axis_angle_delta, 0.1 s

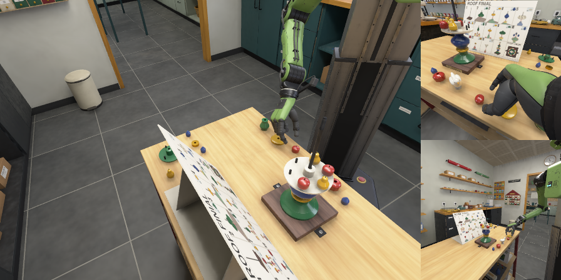R 301 -257 820, 30 40 -87, 81 -59 0, 26, tips 15 19 124, 15 75 125, 6 44 74, -10 40 66. Camera 975 -286 1403, -68 -28 -67, -31 95 -8

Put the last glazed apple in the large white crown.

position: 1.2 1.3 -1.5; rotation: 0.10 0.11 -0.99 0.9; gripper: 2.6; thumb: 0.0 -0.1 0.0; index: 0.0 0.0 0.0; middle: 0.0 -0.1 0.0; ring: 0.0 0.0 0.0
